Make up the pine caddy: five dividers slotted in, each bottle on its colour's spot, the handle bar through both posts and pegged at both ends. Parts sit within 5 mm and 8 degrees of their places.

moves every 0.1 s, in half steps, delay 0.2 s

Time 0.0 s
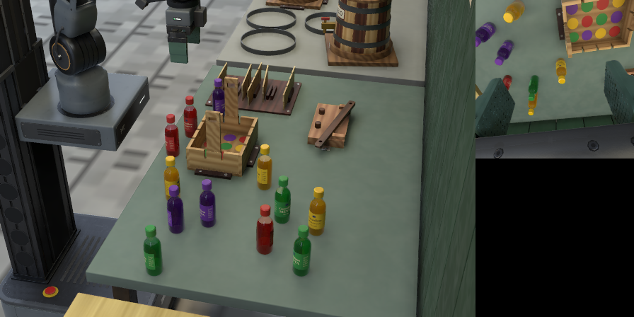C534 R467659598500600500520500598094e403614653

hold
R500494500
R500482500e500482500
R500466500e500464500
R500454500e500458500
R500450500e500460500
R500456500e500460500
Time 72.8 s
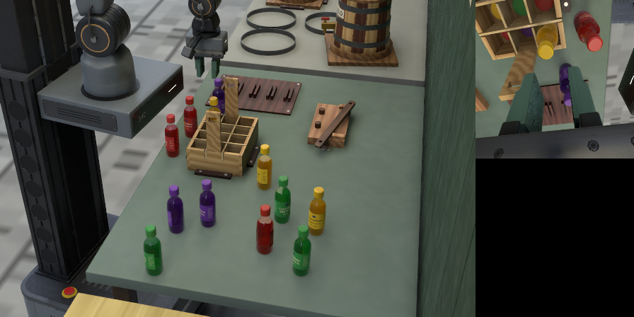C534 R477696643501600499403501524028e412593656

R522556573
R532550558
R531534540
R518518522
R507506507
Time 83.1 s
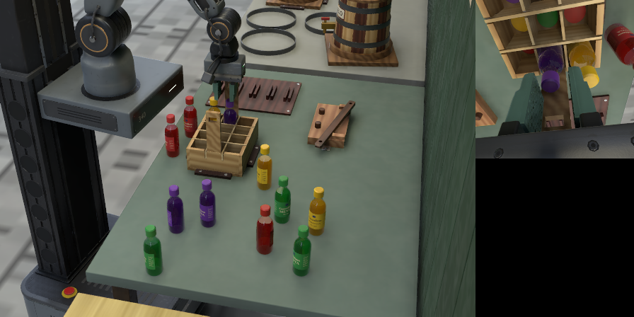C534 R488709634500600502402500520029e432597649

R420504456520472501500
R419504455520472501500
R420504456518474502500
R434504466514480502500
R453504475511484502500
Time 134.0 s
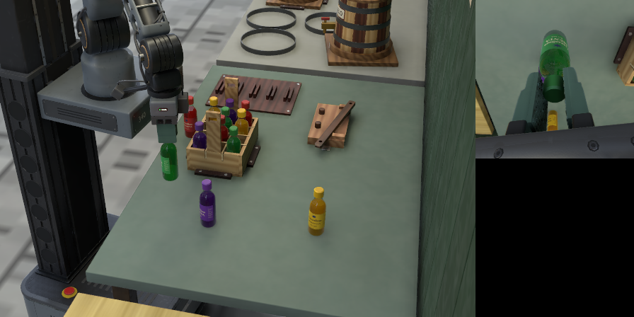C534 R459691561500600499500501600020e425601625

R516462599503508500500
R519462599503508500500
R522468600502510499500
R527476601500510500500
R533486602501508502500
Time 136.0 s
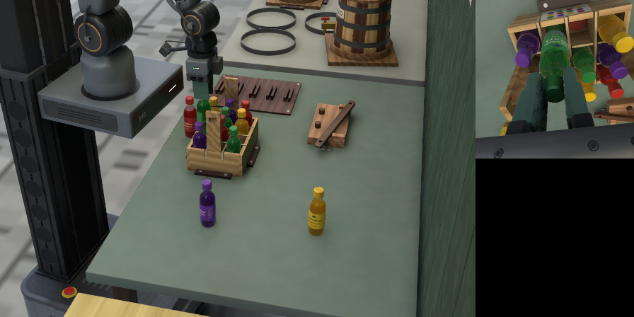C534 R475700619500600499524501597020e420594651

R502546499
R500556500
R498560501500500500510
R500544500500500500509
R500522500
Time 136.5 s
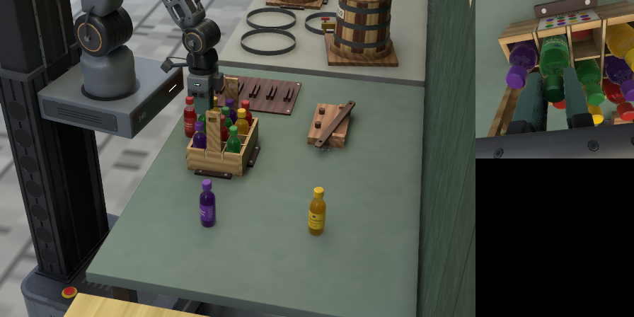C534 R476712619500600499524501597020e428596646

R500508500
hold
hold
hold
hold
hold
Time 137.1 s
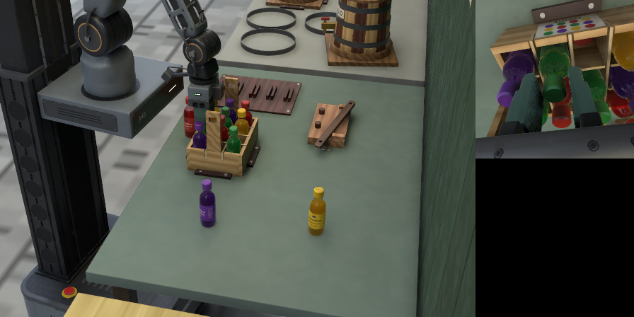C534 R476717619500600499524501597029e433598643

R500480500
R498460501501500502500
R492458513502500503500
R485468528503500508508
R473482551504500517500
R461494572505500524500
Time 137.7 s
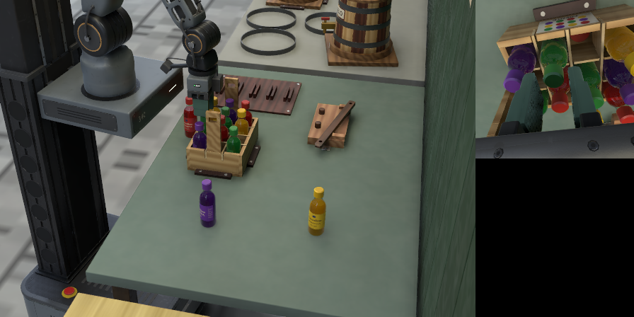C534 R475711619499600500524500597029e427596646

R456500583506500525500
R454504584507500527500
R463504568506500523500
R474502550504500517500
R487500526503500508500
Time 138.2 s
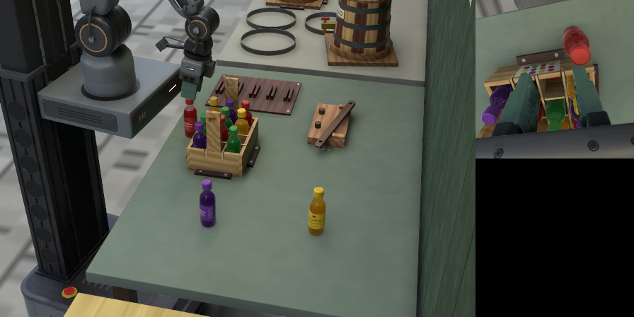C534 R465708639479598504524501597037e423594652

hold
hold
hold
R512526496
R521546495
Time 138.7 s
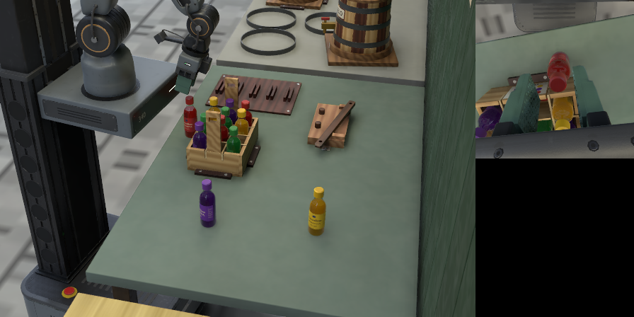C534 R461708646471596506523501597037e424594653

R517542496
R506528498500500500480
R500520500
R500516500
hold
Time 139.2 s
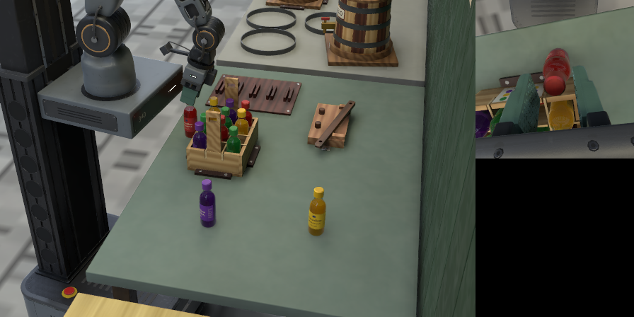C534 R464717645471596506523501597037e435597651

hold
hold
hold
R500500500500500500494
hold
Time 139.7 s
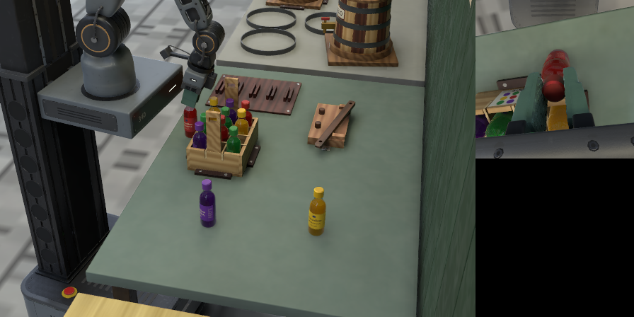C534 R464719645471596506523501597021e437598650

hold
R500470497
R501438492
R507418478
R517410466
R532418452
R543434447
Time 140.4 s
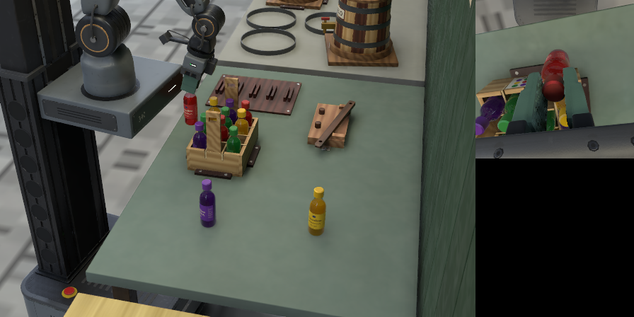C534 R465705642472596506524501597020e426595652

R548466454
R548496464
R534524478
R516538491
R505526497
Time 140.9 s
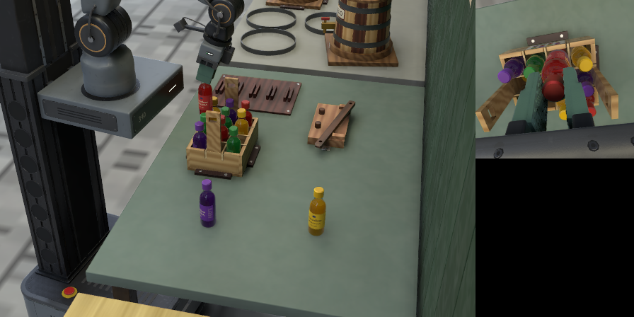C534 R476694631471595506524501597020e426595650

R502508499
hold
hold
R498512501
R498524501
R500536500
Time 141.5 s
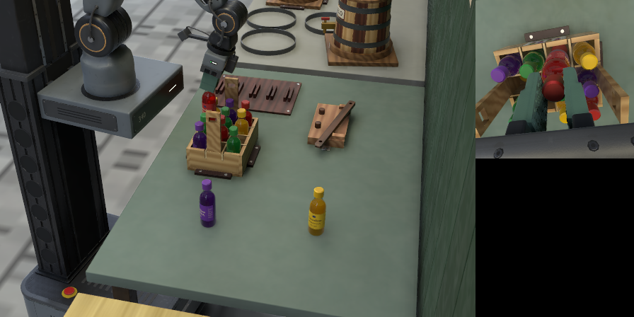C534 R478699629471596506524501597020e432597648

R500546500
R500554500
R500558500502500499510
R500544500502500499508
R500524500
